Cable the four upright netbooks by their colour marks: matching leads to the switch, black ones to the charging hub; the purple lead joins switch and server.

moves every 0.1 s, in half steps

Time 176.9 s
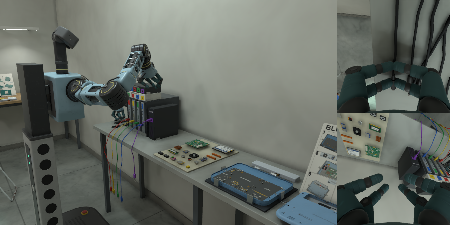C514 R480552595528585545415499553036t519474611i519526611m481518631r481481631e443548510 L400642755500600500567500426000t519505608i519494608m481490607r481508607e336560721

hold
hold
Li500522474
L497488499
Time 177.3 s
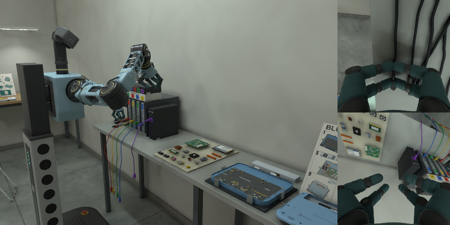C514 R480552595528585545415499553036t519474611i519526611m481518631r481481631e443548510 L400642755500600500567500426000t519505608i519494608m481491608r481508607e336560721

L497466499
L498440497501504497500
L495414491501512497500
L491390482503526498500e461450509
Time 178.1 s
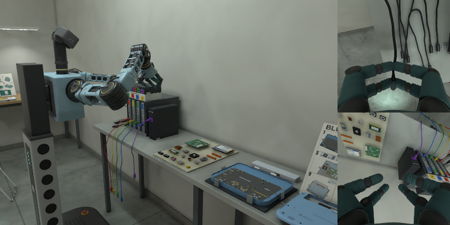C514 R480552595528585545415499553036t519474611i519526611m481518631r481481631e443548510 L398610750503600504542502409000t519505608i519494608m481491608r481508608e324548722

L484340461510572501500e471448494
L484340461511574503500
L483340459512574504500
L481340460516574507500
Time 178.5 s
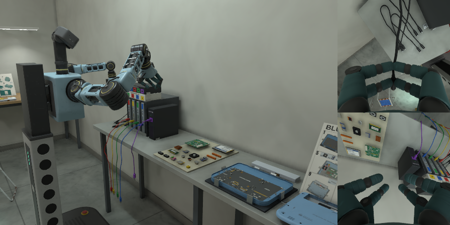C514 R480552595528585545415499553036t519474611i519526611m481518631r481481631e443548510 L396584744505599509501509400000t519505608i519494608m481491608r481508608e319540721

L479338461517574509500
L479338461519572508500
L477340462520572509500e507444484
L476340461520570509500e506434478
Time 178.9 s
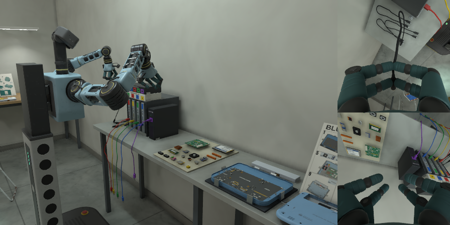C514 R480552595528585545415499553036t519474611i519526611m481518631r481481631e443548510 L392557738507598518461519410000t519505608i519494608m481491608r481508608e319532719

L476340461521570508500e502418468
L473344451521568508500e493408457
L470354434521564508500e484408449
L469374409521562508500e481424453
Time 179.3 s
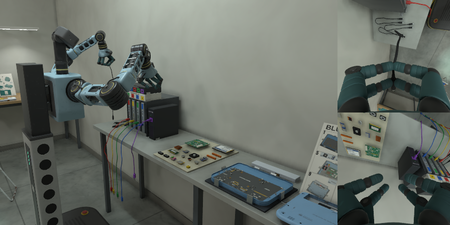C514 R480552595528585545415499553036t519474611i519526611m481518631r481481631e443548510 L389531730511596526428526436000t519505608i519494608m481491608r481508608e317518713

L469406381521560508500e478442460
L472442360519558508500e478458467
L477476348517556509500e481470472
L485506343514556508500e489478478
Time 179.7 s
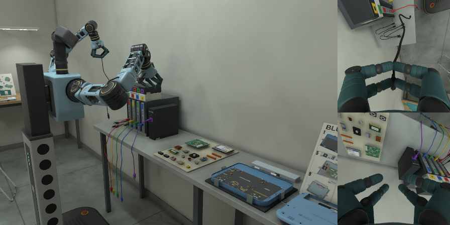C514 R480552595528585545415499553036t519474611i519526611m481518631r481481631e443548510 L384518709517593533410529467000t519505608i519493609m481491608r481508608e313510707

L498534345512556509500e502480485
L512558353509554511500e516482488
L529582369506554510500e533484492
L543600381503554512500e549488496
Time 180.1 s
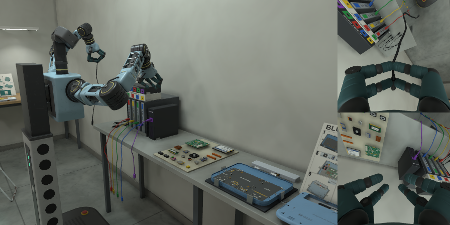C514 R480552595528585545415499553036t519474611i519526611m481518631r481481631e443548510 L386526684523591535403525500000t519504608i519493609m481491608r481508608e315506704

L554612395501554513500e562490498
L558618402501552513500
L560620406498550513500t500485485
L562620405497550514500
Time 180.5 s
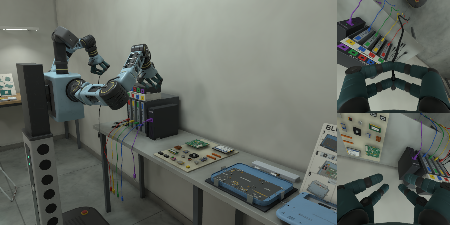C514 R480552595528585545415499553036t519474611i519526611m481518631r481481631e443547510 L396545667525592530406516529000t519504608i519493609m481491608r481508608e327504703

L563620406495548515500
L563620406495546515500
L565622405495544515500
L566622407495542515500
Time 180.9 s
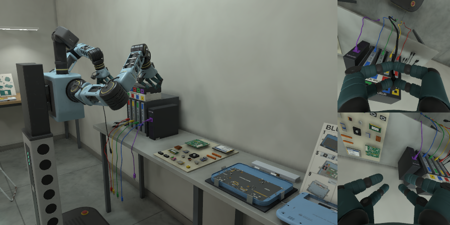C514 R480552595528585545415499553036t519474611i519526611m481518631r481481631e443547510 L407565652523595523415507553000t519504608i519493609m481491608r481508608e347505699

L567624413492540514500
L573624431494536513500
L582626462493534511500e596566470
L588624499495530510500e577572484
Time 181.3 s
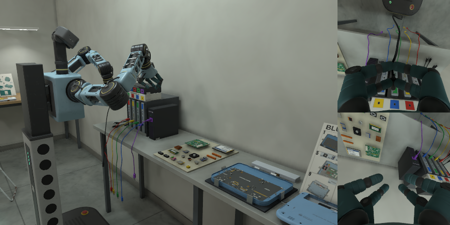C514 R480552595528585545415499553036t519474611i519526611m481518631r481481631e443547510 L420585640518597517428501570000t519504608i519493609m481491608r481508608e367514692

L593618535495526508500e557578498
L589606556496520505500e542576508
L580588564497514502500
L570568558
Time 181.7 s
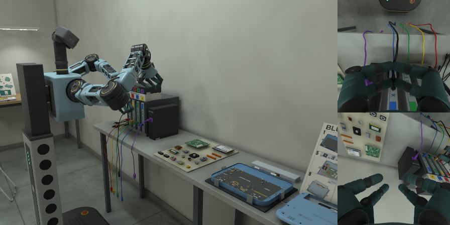C514 R480552595528585545415499553036t519474611i519526611m481518631r481481631e443548510 L435603647514598513438499578000t519504607i519493609m481491608r481508608e375526692

L560552550499504498500
L550536540
L529522525
hold
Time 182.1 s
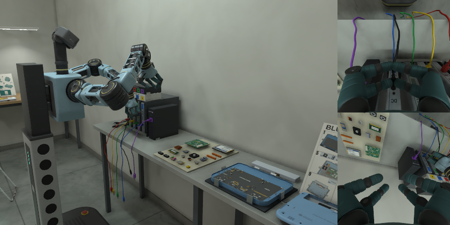C514 R480552595528585545415499553036t519474611i519526611m481518631r481481631e443548510 L444610654515598512439499580000t519504607i519493609m481491608r481509608e378532692

hold
L498500501
hold
hold
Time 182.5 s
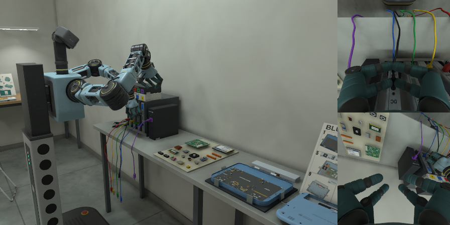C514 R480552595528585545415499553036t519474611i519526611m481518631r481481631e443548510 L444611655515598512439500579000t519504607i519493609m481491608r481509608e378533692

hold
hold
hold
hold
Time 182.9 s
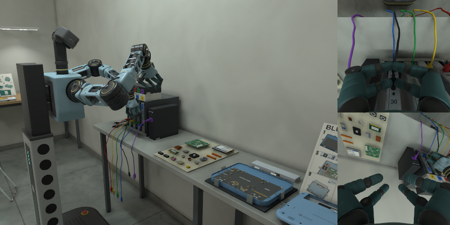C514 R480552595528585545415499553036t519474611i519526611m481518631r481481631e443548510 L445611655515598512439500579000t519504607i519493609m481491608r481509608e378533692

hold
L501500506
L506502510502500499500
L510502513
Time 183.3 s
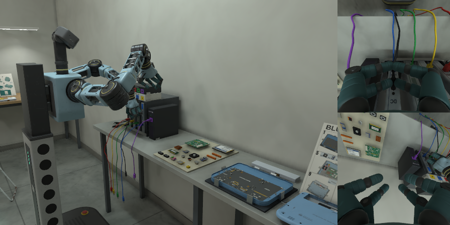C514 R480552595528585545415499553036t519474611i519526611m481518631r481481631e443548510 L445611656515598512439500579000t519504607i519493609m481491608r481509608e378533692

L509500511
L509498511
L508496509
L507494508
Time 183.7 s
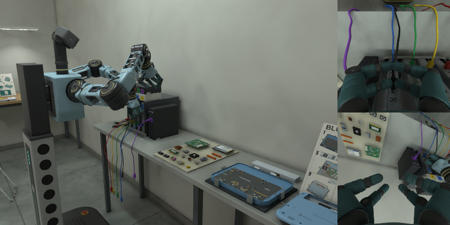C514 R480552595528585545415499553036t519474611i519526611m481518631r481481631e443548510 L447611657516598513439499579000t519504607i519493609m481491608r481509608e378534692

L507490508m500522476
hold
hold
hold
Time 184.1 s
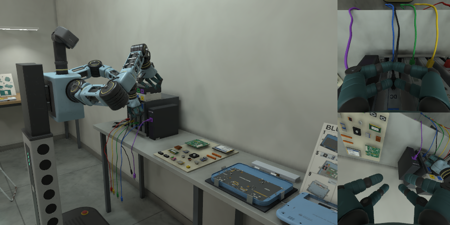C514 R480552595528585545415499553036t519474611i519526611m481518631r481481631e443548510 L448610658516598513439499579000t519504607i519493609m481491608r481509608e378534692

hold
hold
L505496509
L510496513
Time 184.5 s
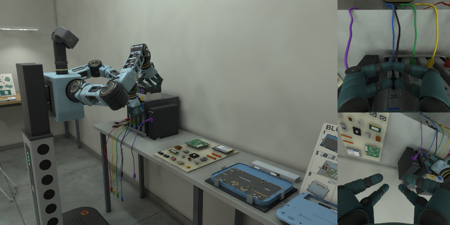C514 R480552595528585545415499553036t519474611i519526611m481518631r481481631e443547510 L448610658516598513439499579000t519504607i519493609m481491608r481509608e378534692

L516496516e502502496
L519496519e505498492
L521496520r500478476e503498493
L517498518e504502495
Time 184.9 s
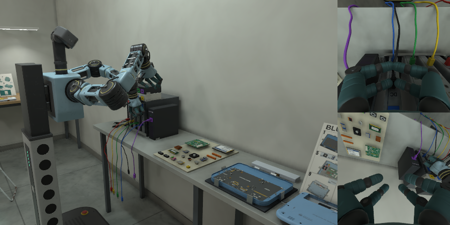C514 R480552595528585545415500553036t519474611i519526611m481518631r481481631e443547510 L449610659515598513439499580000t519504607i519493609m481491608r481509608e379534691

L517498518
hold
hold
hold
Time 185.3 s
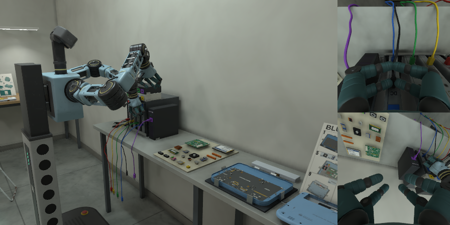C514 R479552594528585545415500553036t519474611i519526611m481518631r481481631e443547510 L449609659516598513439499579000t519504607i519493609m481491608r481509608e379534691

hold
hold
hold
hold
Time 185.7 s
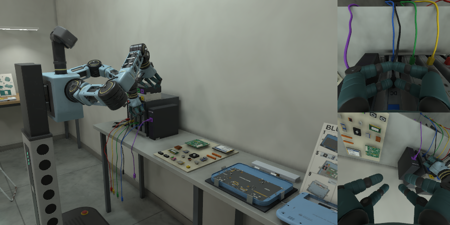C514 R479552594528585545415500553036t519474611i519526611m481518631r481481631e443547510 L449609659516598513439499579000t519504607i519493609m481491608r481509608e379534691

hold
hold
hold
hold
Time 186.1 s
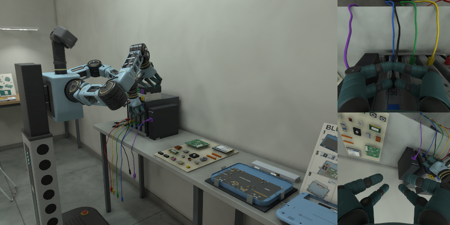C514 R479552594528585545415500553036t519474611i519526611m481518631r481481631e443547510 L449609659516598513439499579000t519504607i519493609m481491608r481509608e379534691

hold
hold
hold
hold
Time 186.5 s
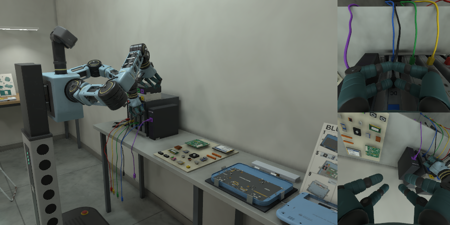C514 R479552594528585545415500553036t519474611i519526611m481518631r481481631e443547510 L449609659516598513439499579000t519504607i519493609m481491608r481509608e379534691

hold
hold
hold
hold
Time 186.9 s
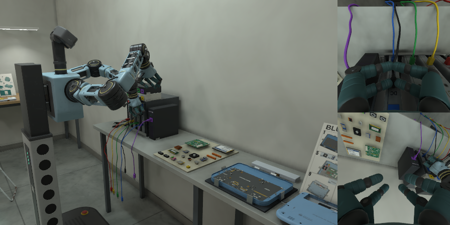C514 R479552594528585545415500553036t519474611i519526611m481518631r481481631e443547510 L449609659516598513439499579000t519504607i519493609m481491608r481509608e379534691

hold
hold
hold
hold
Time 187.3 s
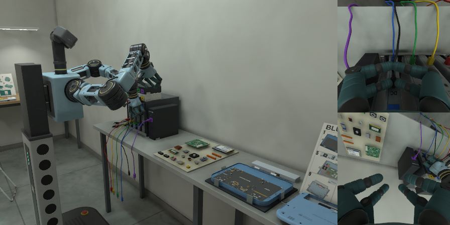C514 R479552594528585545415500553036t519474611i519526611m481518631r481481631e443547510 L449609659516598513439499579000t519504607i519493609m481491608r481509608e379534691

hold
hold
hold
hold
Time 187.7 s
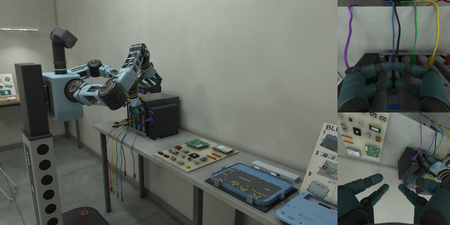C514 R479552594528585545415500553036t519474611i519526611m481518631r481481631e443547510 L449609659516598513439499579000t519504607i519493609m481491608r481509608e379534691

hold
hold
hold
hold
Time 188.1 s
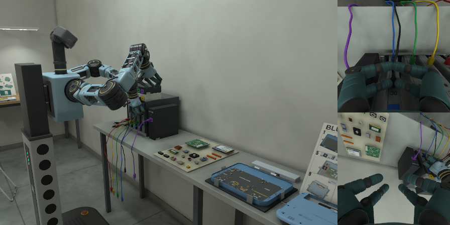C514 R479552594528585545415500553036t519474611i519526611m481518631r481481631e443547510 L449609659516598513439499579000t519504607i519493609m481491608r481509608e379534691

hold
hold
hold
hold
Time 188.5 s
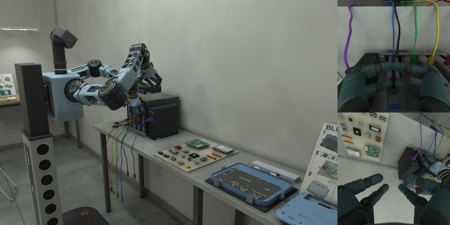C514 R479552594528585545415500553036t519474611i519526611m481518631r481481631e443547510 L449609659516598513439499579000t519504607i519493609m481491608r481509608e379534691

hold
hold
hold
hold
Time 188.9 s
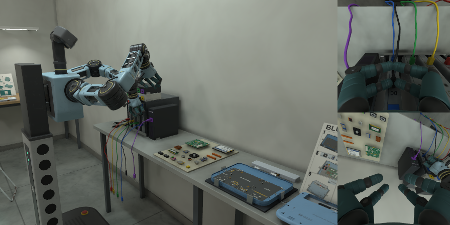C514 R479552594528585545415500553036t519474611i519526611m481518631r481481631e443547510 L449609659516598513439499579000t519504607i519493609m481491608r481509608e379534691

hold
hold
hold
hold
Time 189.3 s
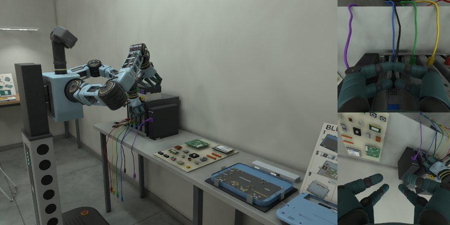C514 R479552594528585545415500553036t519474611i519526611m481518631r481481631e443547510 L449609659516598513439499579000t519504607i519493609m481491608r481509608e379534691

L506500510
L499500503t500489489i500519479m500518482r500482481
L497500502t500501497i500505492m500506494r500495493
Lt500513501i500490499m500493500r500508500
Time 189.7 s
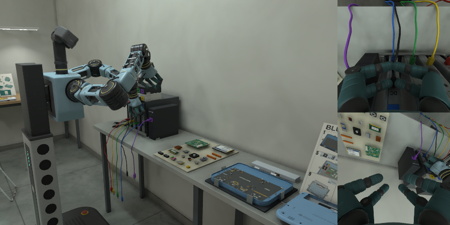C514 R480552595528585545415499553036t519474611i519526611m481518631r481481631e443547510 L449609659516598513439500579000t519505607i519493609m481491608r481509608e379533691

L497500502t500515502i500487500m500489501r500511501
L496494500t500515503i500485502m500488503r500512503
L486474492t500506501i500492501m500493502r500507502
L475448485499496498500t500501501i500497501m500498501r500502501
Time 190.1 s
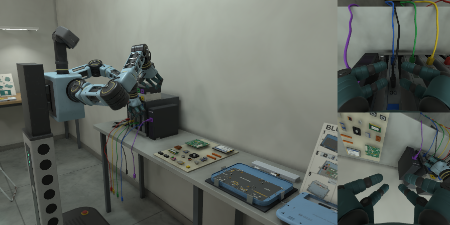C514 R481552595528585545415499553036t519474611i519526611m481518631r481481631e443547510 L449608659516598513439500579026t519521609i519480609m481480609r481520609e378533692

L454426486494480494500i500501500
L432416492491460489500t500499500e446440530
L407430512485442486500i500501500e422440549
L387452533482432485500e401450564
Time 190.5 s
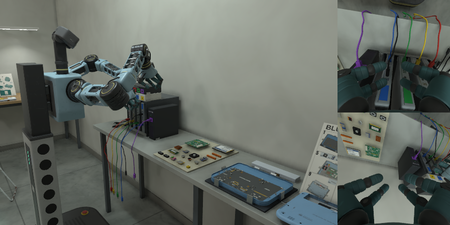C514 R480552595528585545415499553036t519474611i519526611m481518631r481481631e443548510 L442597657518598512429505570024t519520609i519480609m481480609r481520609e370524697

L372482555480428486500e382470575
L367504570478428487500e370490578
L370524583478426490500e363510575
L375536591475426494500e359528568
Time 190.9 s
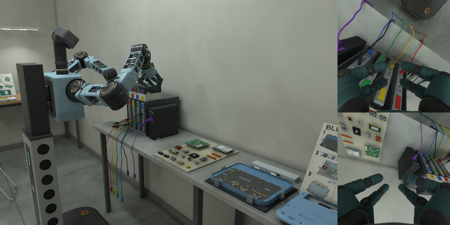C514 R480552595528585545415499553036t519474611i519526611m481518631r481481631e443548510 L422594666523597509408519535024t519520609i519480609m481480609r481520609e349521710

L386546598476426496500e359540556
L397550601476426498500
L413554604478424502500
L427554604479424503500e389578525
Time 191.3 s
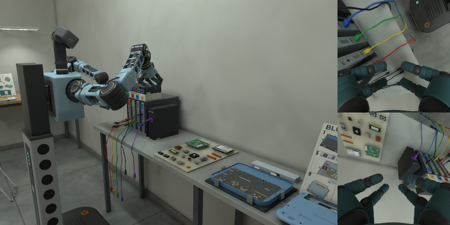C514 R480552595528585545415499553036t519474611i519526611m481518631r481481631e443548510 L403602683524597505403524492024t519520609i519480609m481480609r481520609e325529718

L442552605481424504500e409576515
L456550606483424506500e426572509
L469548607484424508500
L481544605484424508500
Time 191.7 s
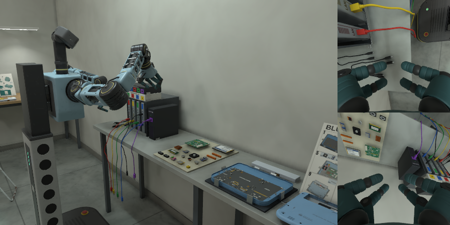C514 R480552595528585545415499553036t519474611i519526611m481518631r481481631e443548510 L394611702519598502419517444024t519520609i519480609m481480609r481520609e311541720

L493540602486424508500
L504536596488422507500
L513532592489422509500
L520530588491422508500
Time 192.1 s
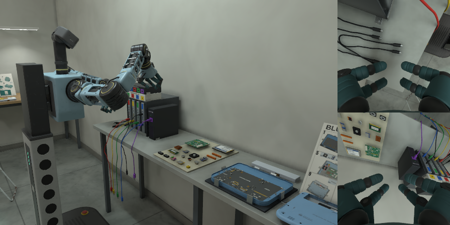C514 R480552595528585545415499553036t519474611i519526611m481518631r481481631e443548510 L394617717514599501446509417024t519520609i519480609m481480609r481520609e313544721

L524528583492424510500e560496506
L528526579493424509500
L530524570493424509500
L531526563495422508500
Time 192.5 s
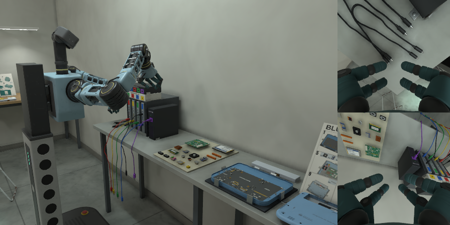C514 R480552595528585545415500553036t519474611i519526611m481518631r481481631e443548510 L399622732507600500492501400024t519520609i519480609m481480609r481520609e322543722

L528528555498422508500
L524532548498424508500
L518538538500426507500e558512496
L512542528500430507500
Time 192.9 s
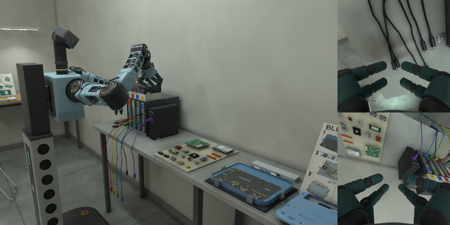C514 R480552595528585545415500553036t519474611i519526611m481518631r481481631e443548510 L403627741502600500535499406024t519520609i519480609m481480609r481520609e332546722

L505552516500450504500
L500556507501472502500
L499544503
hold
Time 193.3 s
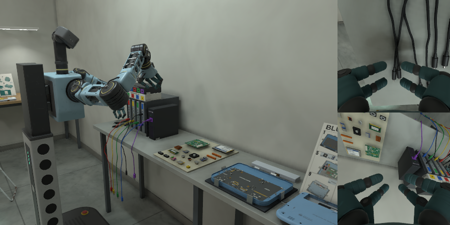C514 R480552595528585545415499553036t519474611i519526611m481518631r481481631e443548510 L404636743500600500555500417024t519520609i519480609m481480609r481520609e338549721

hold
hold
hold
hold
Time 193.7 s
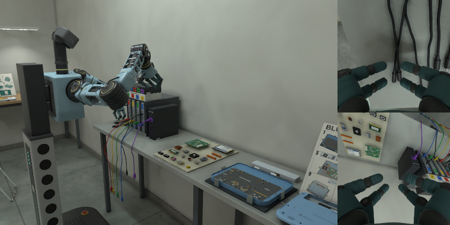C514 R480552595528585545415499553036t519474611i519526611m481518631r481481631e443548510 L404637743500600500555500417024t519520609i519480609m481480609r481520609e338550721

hold
hold
L500510481500504500500
L504522467500506500500
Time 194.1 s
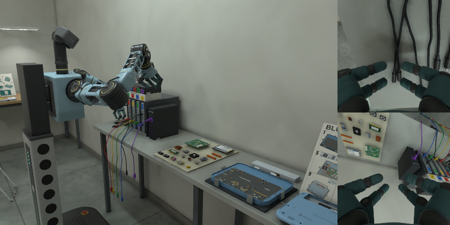C514 R480552595528585545415499553036t519474611i519526611m481518631r481481631e443548510 L404637743500600500555500417024t519520609i519480609m481480609r481520609e338550721

L502532468500506500500
Re503498501 L500532484e504524500
L495524499
L490514511
